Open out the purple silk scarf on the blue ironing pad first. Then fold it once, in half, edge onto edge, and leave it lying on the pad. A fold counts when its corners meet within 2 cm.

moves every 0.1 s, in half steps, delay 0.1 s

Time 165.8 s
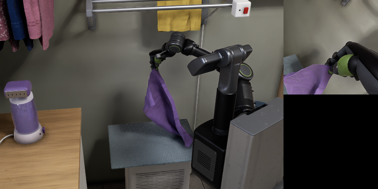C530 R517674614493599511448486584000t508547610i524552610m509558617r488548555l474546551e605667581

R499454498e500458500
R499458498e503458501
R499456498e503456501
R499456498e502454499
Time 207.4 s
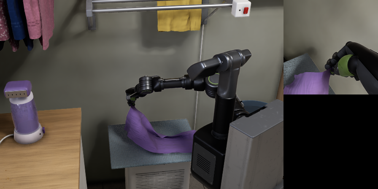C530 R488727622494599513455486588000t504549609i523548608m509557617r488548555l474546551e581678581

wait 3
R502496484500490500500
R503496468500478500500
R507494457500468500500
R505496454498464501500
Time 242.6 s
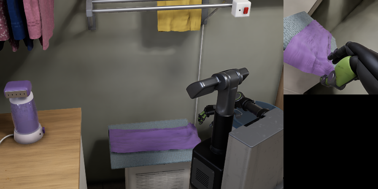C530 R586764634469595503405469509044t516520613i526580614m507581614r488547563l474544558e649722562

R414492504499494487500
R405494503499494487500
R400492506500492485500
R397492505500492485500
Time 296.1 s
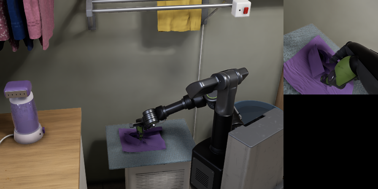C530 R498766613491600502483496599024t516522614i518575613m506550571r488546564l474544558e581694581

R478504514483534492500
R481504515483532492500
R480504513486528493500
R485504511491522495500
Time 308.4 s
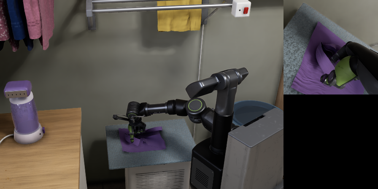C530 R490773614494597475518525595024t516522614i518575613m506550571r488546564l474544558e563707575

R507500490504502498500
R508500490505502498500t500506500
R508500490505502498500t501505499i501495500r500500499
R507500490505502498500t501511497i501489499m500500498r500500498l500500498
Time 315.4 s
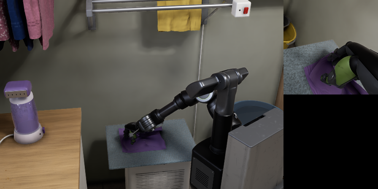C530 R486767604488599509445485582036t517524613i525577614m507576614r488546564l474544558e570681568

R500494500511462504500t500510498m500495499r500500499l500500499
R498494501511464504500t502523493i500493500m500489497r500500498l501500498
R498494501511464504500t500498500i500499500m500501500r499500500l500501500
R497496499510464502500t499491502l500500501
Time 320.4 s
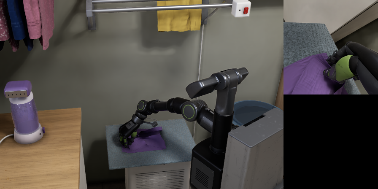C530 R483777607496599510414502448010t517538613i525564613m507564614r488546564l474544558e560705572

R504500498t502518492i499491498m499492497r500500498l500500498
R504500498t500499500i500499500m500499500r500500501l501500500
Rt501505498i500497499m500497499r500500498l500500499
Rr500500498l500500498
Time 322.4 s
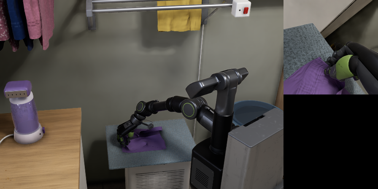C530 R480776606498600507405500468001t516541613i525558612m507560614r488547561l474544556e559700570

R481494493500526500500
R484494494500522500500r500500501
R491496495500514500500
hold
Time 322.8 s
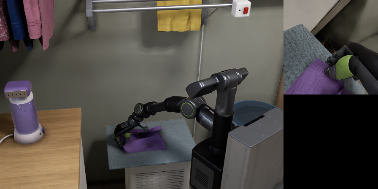C530 R476775605499600507401500487001t516541613i525558612m507560614r488546562l474544557e557697567

hold
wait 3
R499498498
R500500500i500501500l500500501
R501504502497504499500
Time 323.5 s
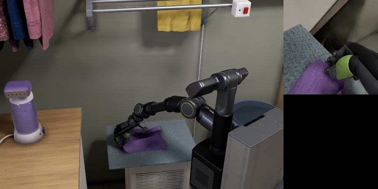C530 R476775605499600507401500487001t516541613i525558612m507560614r488546562l474544557e556696566

R504508505496506500500
R505510506496508500500
R505508506496506500500t500499500
R502504504t500497501i500503501m500502500r500500501
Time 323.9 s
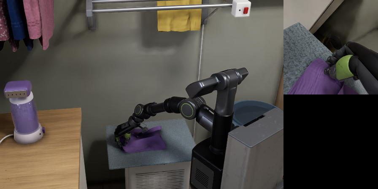C530 R477777606500600504400500492002t516541613i525559612m507559614r488546562l474544557e556697567

hold
hold
hold
R499496498i500501500m500501500
R498494496t500494500i500506501m500507500
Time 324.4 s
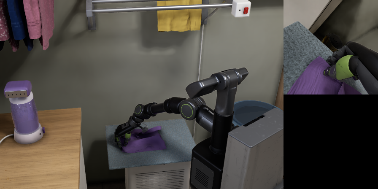C530 R477777606500600503400500492007t516538613i525562613m507561614r488546563l474544557e556698567

R497492497t500488500i500512501m500512500
R497492497t500485500i500516501m500515500
R497494499
R497492499
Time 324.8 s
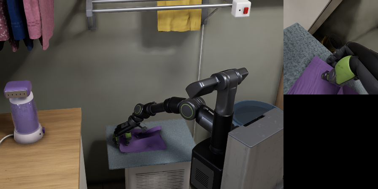C530 R476776606500600503400500492030t516527614i525572614m507575614r488546563l474544557e556698567

R499482498
R499470498
R505454498501502502500
R512446497501504502500
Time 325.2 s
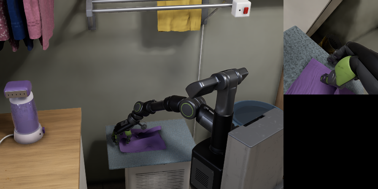C530 R476772606500600503400500492037t516523613i525574614m507578614r488546563l474544557e556696566

R517454494503514507500
R519476494504524514500
R525490491506530519500
R528494490506532519500
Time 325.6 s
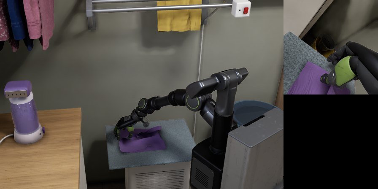C530 R478765605495600505400495501037t516523613i525574614m507578614r488546563l474544557e561686565

R532496488506534519500
R534498487506534519500
R534498487506534519500
R534498487506534519500
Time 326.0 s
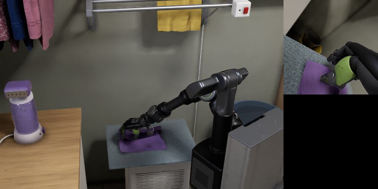C530 R484764604483598512405480524037t516523613i525574614m507578614r488546563l474544557e574679570

R533498490506534519500
R533498490508534518500
R533498490508534518500
R530498489507534521500e529532520
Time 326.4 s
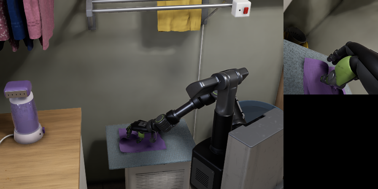C530 R491764602474594522417467544037t516523613i525574614m507578614r488546563l474544557e589685579

R530498489507534521500e519532518
R528498490506532517500
R523498492506526513500
R516500493505518511500
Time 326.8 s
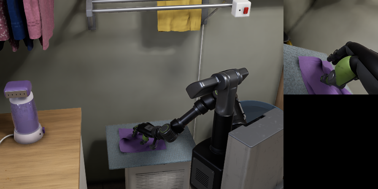C530 R497763600468589533434454560037t516523613i525574614m507578614r488546563l474544557e593691582

R508500494502510505500
hold
hold
hold
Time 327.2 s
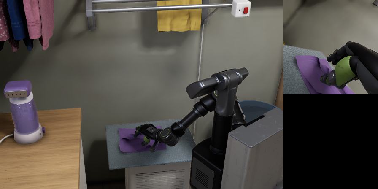C530 R499763599467587537442450565037t516523613i525574614m507578614r488546563l474544557e592692583

R500500509500492496500t500504500i501499500m500498500
R498500516498482490500m500496500
R498500525496474486500t500504500m500496500
R497502528495468485500t500506499i500498500m500498500
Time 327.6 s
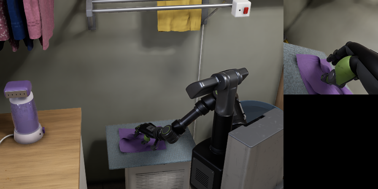C530 R499763601467588535437452561033t516525614i526573614m507576614r488546563l474544557e594691583

R496502530494466483500t500501500i500501500m500498500
R496502530494466483500
R496502530496466482500
R496502530496466482500
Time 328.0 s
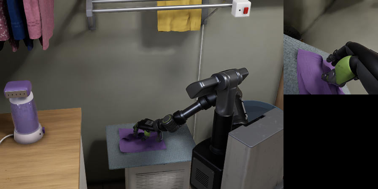C530 R498765607472593523418464544028t516528613i526571614m507573614r488546563l474544557e597688581

R493502529494466483500
R493502529494466483500
R495502528494466483500
R496500530494466483500
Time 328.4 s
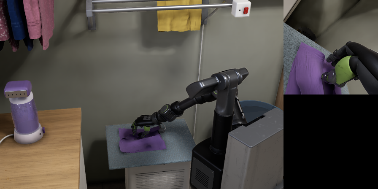C530 R497765614479597514406476524028t516527613i526571614m507573614r488546563l474544557e591684578

R495502528494466483500
R494504527496466482500
R496506520497470484500
R498508514497478488500
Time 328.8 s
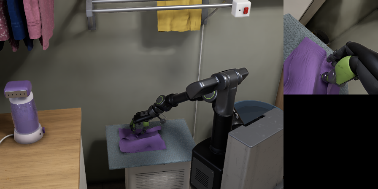C530 R497766619487599508401487503028t516527613i526571614m507573614r488546563l474544557e581686577

R497522512498488495500
R497534512499496498500
R498536510
R499530507
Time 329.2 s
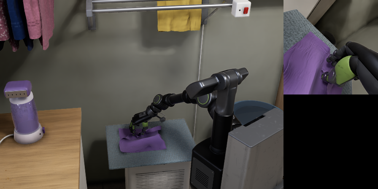C530 R496772623492600505401493493028t516527613i526571614m507573614r488546563l474544557e576693579

R499524503
R500520500
R499510498
R499504498
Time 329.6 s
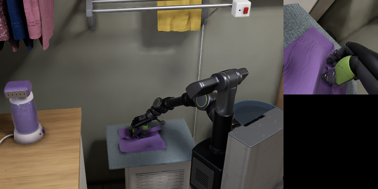C530 R496777624492600505400493493028t516527613i526571614m507573614r488546563l474544557e575697580

hold
hold
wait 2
Rt500506500i500494499m500495500
R500496500501498497500t500511500m500490500
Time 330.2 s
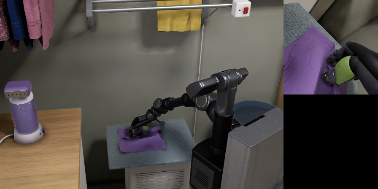C530 R496777623492600505401493493028t516527613i526571614m507573614r488546563l474544557e575698580

Rt500507500i500494499m500490500
R500498500t500506500i500497500m500495500
Rt500504499i500498500
R498498501t501511497i500495499m500497499r500500499l500500499
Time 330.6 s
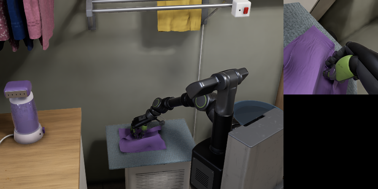C530 R496777624493600505400494492010t516536614i525561612m507563614r488546563l474544557e574698580

R498496501t502516494i499492498m500494498r500500498l500500498
R500496500501500497500t502512495
R501498502t501506498i500497499m500497499r500500498l501500498
Rt501503499i500498499m500499500r500500498l501500498
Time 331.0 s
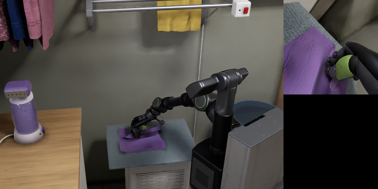C530 R496777624494600505400495492000t517543611i525558612m507560613r488546561l474544556e573698579

Rt500502500r500500498
Rt500501500r500500498l500500498
Rl499500499
Rt501501500l499500500
Rm500500501r500500501l500500502
Rr500500502
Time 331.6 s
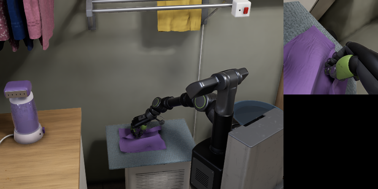C530 R496777624494600505400495492000t516542613i525554610m507559614r488546559l474544554e573699579

R499494498t501501501l500500502
R498488501500502500500i501502501r500500502
R495484504498504501500l500500501
R494482505499504503500i501501501m500499500l500500501
R495482504501504502500t500502499r500500501
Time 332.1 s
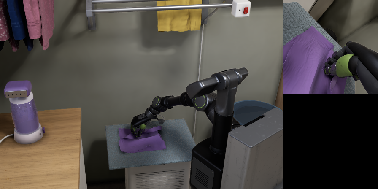C530 R496775625494600505400495494000t516542614i525555611m507560614r488546561l474544556e573698579

R495482504501504502500m500499500
R497486503
hold
Rl500500501
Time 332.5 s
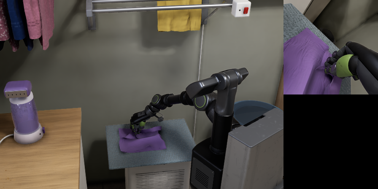C530 R495772626493600505400493496000t516543613i526555611m507559614r488546562l474544556e573697579

R499498498
hold
R499498498500502500500
R495496504499512503500
R490494511499522503500
R485492516499530503500
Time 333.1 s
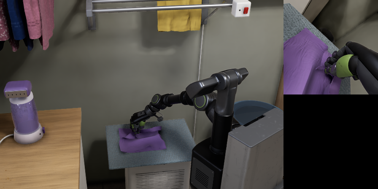C530 R494772627493600505400493499000t516543613i526555611m507559614r488546562l474544557e573697579

R484492518499534503500
R485492520497536503500
R483492521497536503500
R483492521499536503500
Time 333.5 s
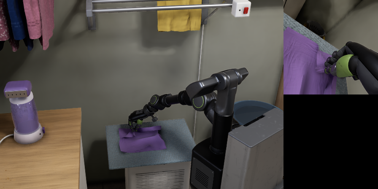C530 R491771631492600505403491522000t516543613i526555611m507559614r488546562l474544557e570695577

R483494521499536503500
R483496521499536503500
R482498519499536503500
R484498518501536506500
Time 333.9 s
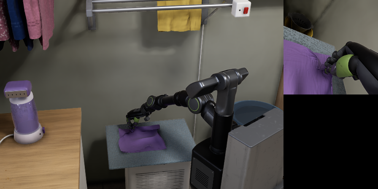C530 R488770635491599505412490546000t516543613i526555611m507559614r488546562l474544557e564695573

R483500516501536508500
R485504516502536510500
R483504516504536509500
R485506516504536509500
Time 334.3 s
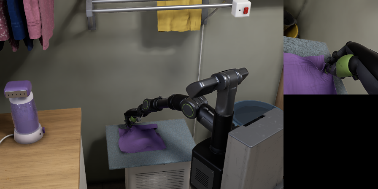C530 R485770639489599507424487564000t516543613i526555611m507559615r488546562l474544557e557697568

R484506514502534510500
R485506516503534512500
R482506514505534511500
R483506510504532509500e478546479
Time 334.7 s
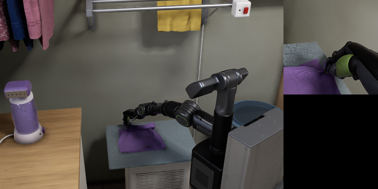C530 R482771642484598512443481580000t516543613i526555611m507559615r488546562l474544557e550703561

R486504508503528507500e491536495
R495500509502518505500
hold
hold
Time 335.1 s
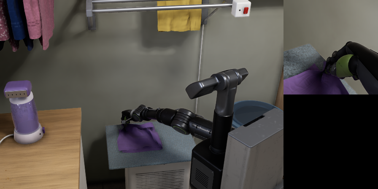C530 R478773645481597518463476590000t516543613i526555611m507559615r488546562l474544557e547711559

hold
hold
hold
hold
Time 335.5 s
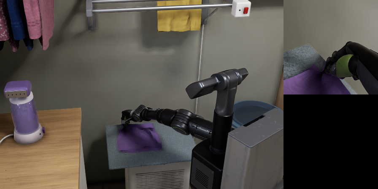C530 R478773645481596519464476590000t516543613i526555611m507559615r488546562l474544557e547711559

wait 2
R502506495499502498500
R504514494
R505518491498504496500e501504502
R508516494
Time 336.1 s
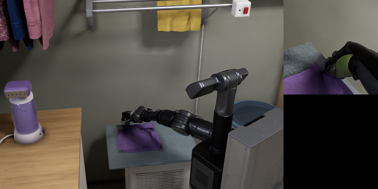C530 R479775645482597518464476590000t516543613i526555611m507559615r488546562l474544557e547712559

R505508496499502498500
hold
hold
hold
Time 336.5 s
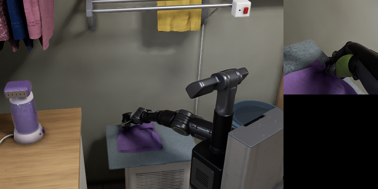C530 R479776644484597518465477591000t516543613i526555611m507559615r488546562l474544557e547712559

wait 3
Rt500498501i500502501m500501500r500500501
R500498500t500491501i500509502m500507500
R499496503t500484501i501517503m500514500
R499494503t500483500i500517502m500515500r500500501l500500501
R499492503i499512501
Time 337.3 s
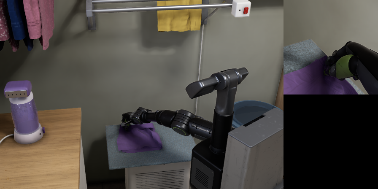C530 R479777644484597518465478591012t516536614i526564613m507565614r488546563l474544557e547712559

R499488503i499505500
R500480500
R502468499
R504452494
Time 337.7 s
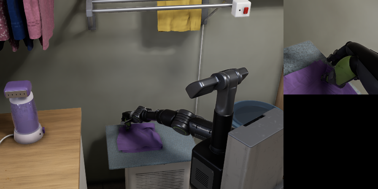C530 R479775645484597518465478591033t516525614i525573614m507575614r488546564l474544558e547712560

R508442488500498500500e504440489
R514450476504486498500e512422488
R521466464508474499500e521414488
R529482452510466498500
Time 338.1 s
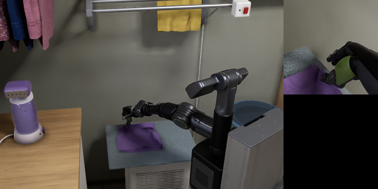C530 R481765643483597518462477590034t516524614i525573614m507576614r488546564l474544558e548700558

R531488442510464498500
R533490441510462498500
R538492439508462499500
R547494433506464499500
